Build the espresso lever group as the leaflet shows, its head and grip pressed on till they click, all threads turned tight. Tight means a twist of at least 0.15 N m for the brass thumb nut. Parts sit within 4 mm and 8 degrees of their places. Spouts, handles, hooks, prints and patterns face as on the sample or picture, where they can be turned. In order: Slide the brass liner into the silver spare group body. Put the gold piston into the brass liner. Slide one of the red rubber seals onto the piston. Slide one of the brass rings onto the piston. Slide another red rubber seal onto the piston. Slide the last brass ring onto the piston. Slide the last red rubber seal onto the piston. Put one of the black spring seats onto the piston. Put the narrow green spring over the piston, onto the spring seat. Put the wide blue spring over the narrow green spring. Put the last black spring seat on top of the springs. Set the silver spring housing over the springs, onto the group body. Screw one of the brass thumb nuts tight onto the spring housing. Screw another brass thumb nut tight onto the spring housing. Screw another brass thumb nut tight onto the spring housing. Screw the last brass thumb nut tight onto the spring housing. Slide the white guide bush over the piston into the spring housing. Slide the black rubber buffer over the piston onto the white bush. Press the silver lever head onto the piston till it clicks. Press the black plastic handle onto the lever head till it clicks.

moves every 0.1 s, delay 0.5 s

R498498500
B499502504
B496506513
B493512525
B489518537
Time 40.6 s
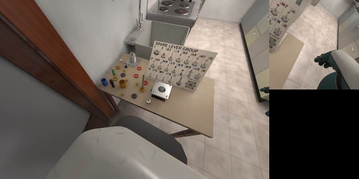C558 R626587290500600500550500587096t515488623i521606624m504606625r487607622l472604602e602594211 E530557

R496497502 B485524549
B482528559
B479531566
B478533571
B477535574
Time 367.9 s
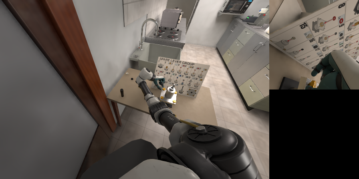C548 R555644388552574458566497575011t515528625i515566626m507543569r490541561l479539556e529613311 E471546

R468498513t503504499m500500502
R477498493t504510499
R501499474t502503500m500501502
R522497470t500501500
R530497486t500499500l500500501
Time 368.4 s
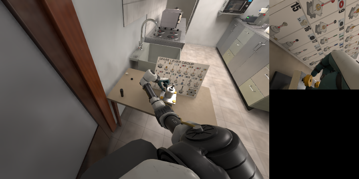C548 R563644386552574457566497575014t512525625i515565625m506543571r490541564l478539558e535615310 E471546

R524499503i499490498
R499498522i500496499
R477499527i500499500
R468498513
R476497493t504510499
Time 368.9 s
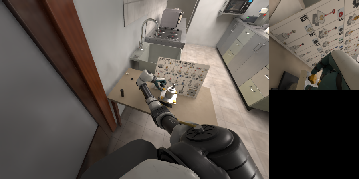C548 R558643383552575459565496576014t515529624i516573627m506544574r490541565l479539559e534617306 E471546

R500499475t501504500
R522498470t500501500
R531498485
R524499503i500491498
R499497523
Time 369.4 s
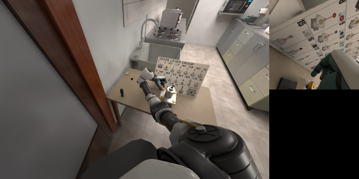C548 R557644390552574458566497575013t514526625i515565626m506544574r490541566l479539560e529612313 E471546

R476498527i500499500
R467498513i499501500
R476498494t505510498i500501500
R501499475t502503499
R523498470
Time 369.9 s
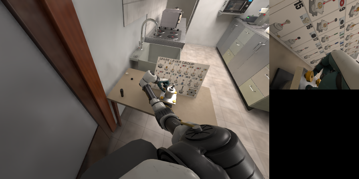C548 R563644383552574458566497575010t515529624i515565626m506544574r490541566l479539560e537617307 E471546

R531498485
R523499503i499491499
R498497523
R476498527
R468498513t502504500
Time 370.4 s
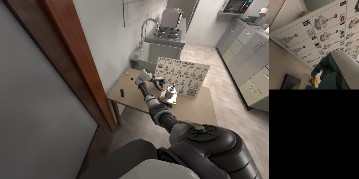C548 R556644385552574458565497576010t515530624i516566625m506544574r490541566l479539560e531615309 E471546

R477498493t503509499
R501499475t501503500
R522497470
R530497485i500499500
R523499503i500491498
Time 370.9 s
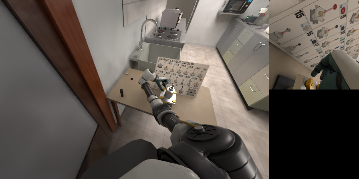C548 R560644389552574457566497575019t512521625i515565625m506544574r490541566l479539560e531613312 E471546

R498498523t500499500
R477498527i500499500
R469498513t502503499
R477498493t504510499
R501499475t501504500
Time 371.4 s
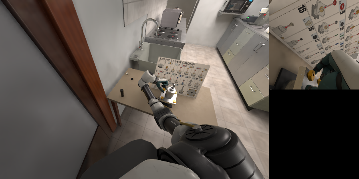C548 R561644381552574458566497575012t515529624i515568626m506544574r490541566l479539560e537618305 E471546

R522498470t500501500
R530497485
R523499503
R498497523i500496499
R476499527i500499500
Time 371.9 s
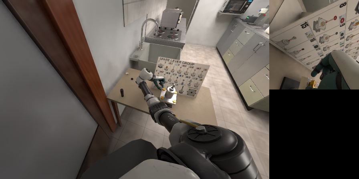C548 R555644388552574458566497575011t515528624i515565626m506544574r490541566l479539560e529613311 E471546

R468498513
R476497494t505509499i500501500
R501499475
R521498469t501501500
R523498476
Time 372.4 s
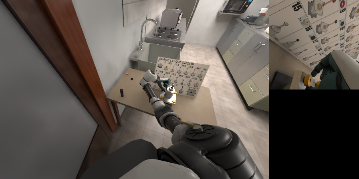C548 R563644386552574457566497575013t513526625i515565626m506544574r490541566l479539560e535615310 E471546

Rt499499500i499490498
Ri500492499
Ri500494499
hold
R503498503
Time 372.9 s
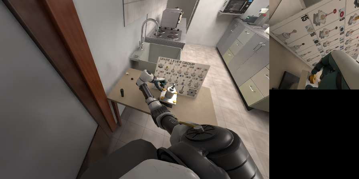C548 R558644383552575459565496576015t516529624i516574627m506544574r490541566l479539560e534617306 E471546

R509498510i500495499
R503498519i500496499
R485499527i499500500
R473498521i499503500
R474497506t504505499
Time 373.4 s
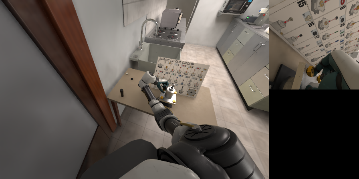C548 R561644380552574458566497575012t515528624i515566626m506544574r490541566l479539560e537619305 E471546

R493498486i500502500
R516499472
R528498477
R527499490
R511499505
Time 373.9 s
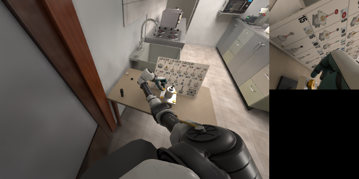C548 R557644389552574457566497575013t513525625i515563625m506544574r490541566l479539560e530613313 E471546

R485497523
R471498521
R472497508
R490498489t503505500
R515499474t501501500
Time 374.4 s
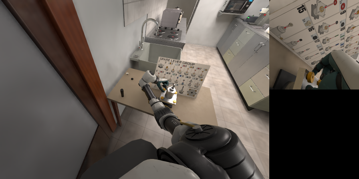C548 R563645382552574458565497576011t515529624i515566625m506544574r490541566l479539560e537618306 E471546

R528498476
R527498489
R510499506i499495500
R485497524
R471498522
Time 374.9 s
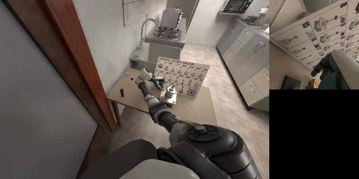C548 R555644387552574458566497575011t515528624i515565625m506544574r490541566l479539560e530614310 E471546

R473497508
R486498494t503505500
R502499487t500502500
R509497485
R508497485
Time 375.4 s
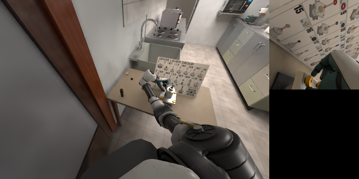C548 R561645387552574457566497575015t512524625i515565626m506544574r490541566l479539560e533615311 E471546

R504498486t500499500
R504499488t500499500i499497499
hold
R504499491i499492498
Ri499491498
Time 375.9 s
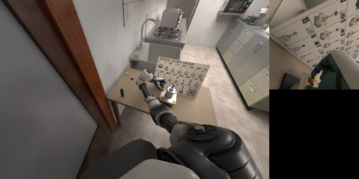C548 R556644386552575459565496576010t515529624i516565626m506544574r490541566l479539560e531615309 E471546

R504500493499500499500t500496500i498494498
R507500496499492499500i498493498
R509499499499482499500
R508499499499475499500i498494499
R503499497500473500500
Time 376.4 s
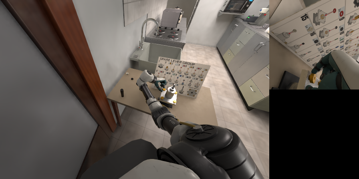C548 R557644383552575460564496576014t515528624i516571626m506544574r490541566l479539560e533617306 E471546

R500499497500472500500i499498500
R499499497500472500500i499499500
R499499497500472500500i499500500
R499499496500472500500i499502501
R500498496500472500500i500503501
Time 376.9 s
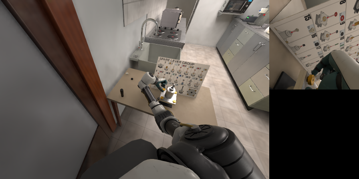C548 R559644385560574471547497588015t515525624i515566624m506544574r490541566l479539560e539621301 E471546

R500498496501474500500
R500498497501483501500
R499499498500493501500i500501500
R499498500
hold
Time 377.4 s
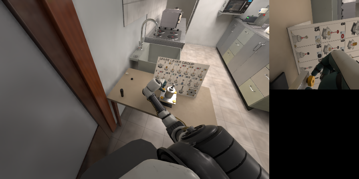C548 R559644385567574502501497600015t515525624i515566625m506544574r490541566l479539560e555625287 E471546

hold
hold
Rt500505500i500494500
hold
Rt500505500i500494500
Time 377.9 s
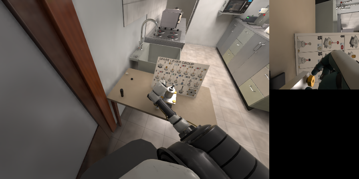C548 R559644385564574519476497597017t515525624i515569626m506544574r490541566l479539560e567622282 E471546

Rt500499500i501494500
Rt501508498i502491497m500500499l500500499
Rt502525491i504475490m500500497r500500498l500501498
Rt505540482i507463480r500500497l501500497
Rt506543478i509461477m500500497l501501497
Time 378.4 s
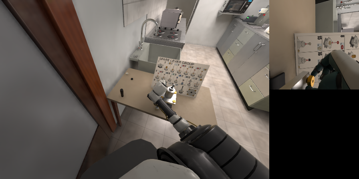C548 R559644385564574518476497597012t515528625i515564626m506544574r490541566l479539560e567622282 E471546

Ri509461477m500500497r500500497
Rm500500497r500500497l501500498
R498498499500501500500m500500497l500500498
R498498500500507500500m500500497r500500497l500500498
R498498501500513500500
R498498501500517500500m500500497r500501497l500501498
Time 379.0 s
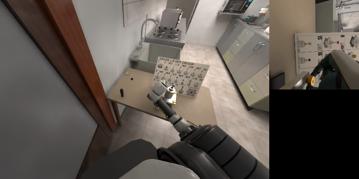C548 R559644385564574518476497597008t514530624i515561625m507544571r490541563l479539557e567622282 E471546

R497498501500518500500
R497498501500518499500m500500497r500501498l500501498
R497497501500517499500
R497497501500518500500t511541479m500501498r500501499l500501499
R497496500500518500500
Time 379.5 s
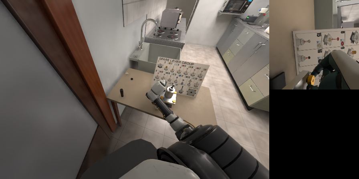C548 R559645385566575511487496599007t513531624i515561625m507544567r490541559l479540554e563623283 E471546

R497496500499518500500
R497497500499518500500
R497497500500519500500
R497497500500519500500t514542478i508463479r499501499
R497497500499519500500
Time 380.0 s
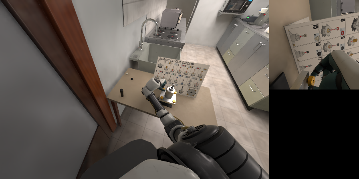C548 R560645385566574492516496599007t510531623i516560624m507545563r490542557l478541551e550625290 E471546

R498497499499519500500t516543477i508464479
R499497499499519500500
R499497498499519500500
R498497498499518500500
R498497498500518500500t517543476i508464480
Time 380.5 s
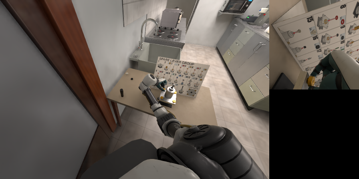C548 R559645385561575473544496590008t509530624i516560624m507545563r490543556l478542551e540622299 E471546

R498497498500519500500
R499497498499520500500
R499497498499519500500
R498497497499518500500t518544476
R498497496499513500500i508465481
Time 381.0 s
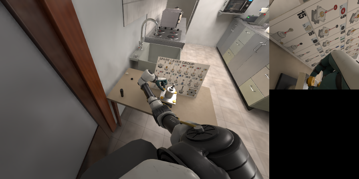C548 R560645385551575457568496573007t509530624i516559624m507545563r490543556l478542551e533616308 E471546

R497497496
hold
Rt520544475
hold
R496497496499495501500t512524492i503481493
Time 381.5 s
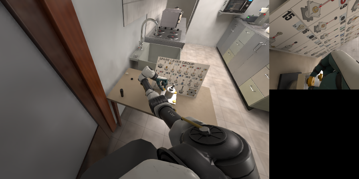C548 R560645385537574444586496551007t509530624i516559624m507545563r490543556l478542551e528606318 E471546

R494497496499484501500t499500500i500499500
R493498495500474500500t499498500i500502500
R494498495500470500500t499496500i500503500
R497498495500469500500t501492500i500504500m500499503r500499502l500499501
R498498495500469500500t503495500i499504499m500499506r501497503l500500503
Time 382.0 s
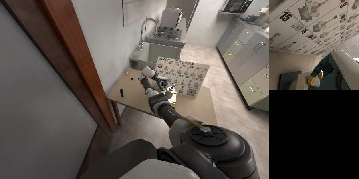C548 R560645385536574444587496550008t510530624i516559624m507545563r490543556l478542551e527604320 E471546

R498499495500469500500t504498500i499505499r500499505l500499504
R499499495500469500500t504502500i499502500m499500506r500499504
R499498495500468500500i500499501m499500505l501498505
R500498495500469500500m500499504r500501504l501498503
R500498495500469500500m500499503r500501503l501499503
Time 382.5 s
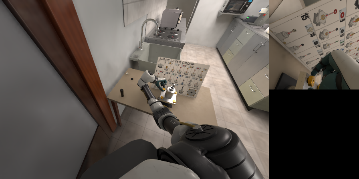C548 R559644386557575465555496583017t510524624i516567625m507545564r490542557l478541552e535618307 E471546

R501498495500469500500m500500502r500500502
R500498496500475500500r500500502
R499499497500487500500r500499501l500500501
R499499499r500499501
Rr500499501
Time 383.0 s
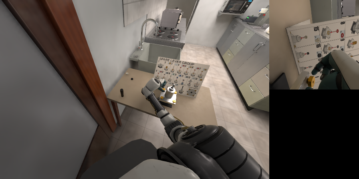C548 R559644385567574499504497600016t514525624i515569626m506544573r490541563l478539558e550625290 E471546

hold
hold
hold
Rt501504500i500495500
hold
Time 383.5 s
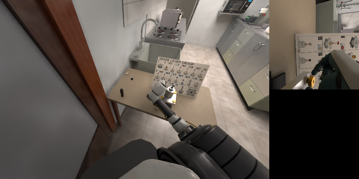C548 R559644385565574518476497597016t514525624i515568626m506544574r490540565l478539560e566623282 E471546

Ri500494500
Rt500499500i500494500
Rt501506499i501492498
Rt502523493i504477491m500500497r500500498l501500498
Rt504538483i507464480r500500497
R499498499t505541479i508461476m500500497l501501497
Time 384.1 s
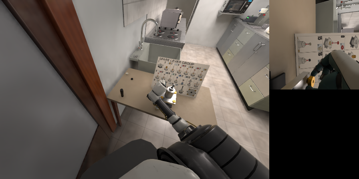C548 R559644385565574518477497597011t515528624i515565626m506544574r490540566l478539560e566622282 E471546

Rt505542479i508460476m500500497r500500497
Rt505541479m500500497r500500497l501500497
R499498500500503500500m500500497l500500498
R499498501500509500500m500500497r500500497l500500498
R498498501500514500500m500500497l500500498
R498498501501517500500
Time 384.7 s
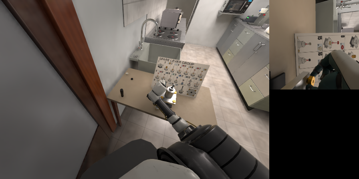C548 R559644385565574518477497597007t516531624i516561625m506544571r490540563l479540557e566622282 E471546

R499498501501517500500m500500497r500501498l500501498
R499498501500517500500
R499497501500517500500
R499497501500518500500t509542478m500501498r500501499l500501499
R499497500500518499500
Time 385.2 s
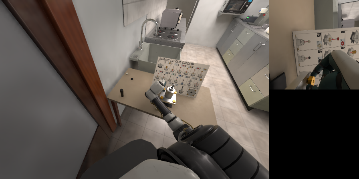C548 R559644385566574509490497599007t514531624i516561625m506544566r490540559l479540554e560624284 E471546

R499497500499518499500t511542478i508463478l500501499
R499497500499518500500i507463479r499501499
R500496499499518500500
R500496499500518500500t515543478i507465480r500501499
R500497499499519499500
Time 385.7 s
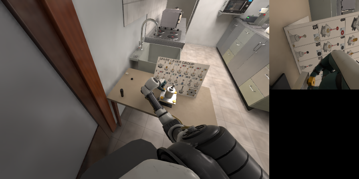C548 R559645385566575490520496598007t510530624i516559624m506545563r490541557l478541552e548625291 E471546

R500496498499519499500
R503498498498519499500
R504498498499519500500
R504498497499519500500
R504498496499519500500
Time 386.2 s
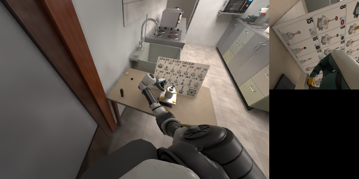C548 R559645385560575472546496589008t509529624i517558624m506545563r490542556l478542551e539621300 E471546

R505498496499519499500t508537480i507464479
R505498495500519499500t503532482i507462477
R505498494499519499500
R505498493499515500500
R505499492499509500500
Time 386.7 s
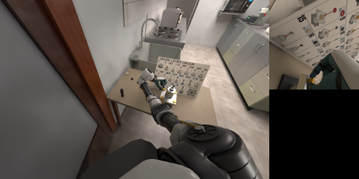C548 R558644386549575455571497571000t518538622i517559624m506545563r490543556l478542551e532614310 E471546

hold
hold
hold
Rt501526486i505467481m500500501r499500501
Rt499509496i502485493m500499505r499500503l500500502
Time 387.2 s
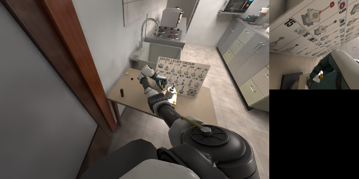C548 R559644386535575444587497550000t519541621i517558625m506545563r490543556l478542551e527603319 E471546

R503499490t496487502i498508500m500498510r500498508l501497505
Rt496479503i498517501m500500508r500499506l501497507
Rt494475503i497519501m500500506
Ri497519501m500500503r500500502l500500504
Rt499495500i497509500r500500502
Rt500501500i499500500
R498491501i500496500r500500501
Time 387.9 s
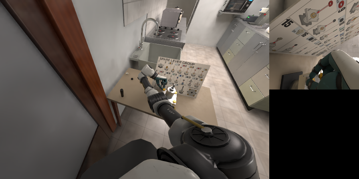C548 R559644386534575444587497549000t520540621i519559624m506544568r490542559l478541553e527602320 E471546

R495478502501498501500r500499501
R486473506503495504500
R473479511506491508500
R461487516509489512500
R458492518510488513500
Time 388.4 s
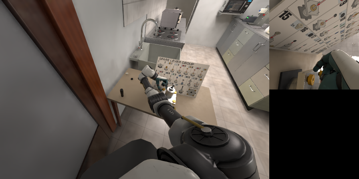C548 R559644386534574443588497548029t514517624i514579625m506543574r490541565l478539560e527603322 E471546

R458494519509487513500
R459495520509487513500
R459495519510487513500
R460496518510488513500
R464496516509489512500
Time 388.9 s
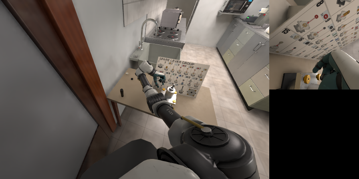C548 R550636391532582452582501557026t515518624i515575625m506543574r490540566l478539560e524603321 E471546

R472496513507491509500
R482497508504495506500
R492497503502498503500
R498497500
hold
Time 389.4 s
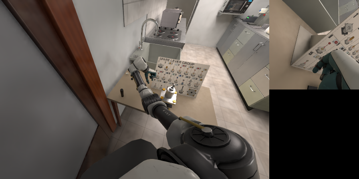C548 R529635402521594472567507574026t515518624i515575625m506543574r490540566l478539560e518604319 E471546

hold
B502499500
B509496501
B519493501
B528490501
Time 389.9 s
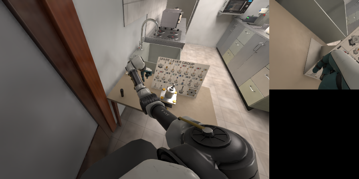C548 R521635406514597480560508580026t515518624i515575625m506543574r490540566l478539560e516603319 E471546

B535487501
B539485502
B540485502
R500498498 B537486502
B533487502
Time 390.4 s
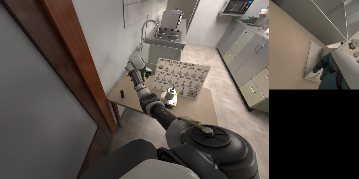C547 R521634407514597480560508580026t515518624i515575625m506543574r490540566l478539560e515603320 E471546

B526490501
B517494500
B508497500
hold
hold
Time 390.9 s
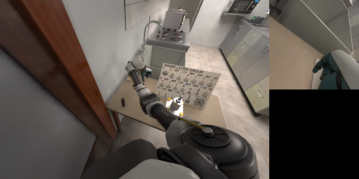C548 R521635406514597479560508580026t515518624i515575625m506543574r490540566l478539560e516603316 E471546

hold
hold
hold
hold
hold
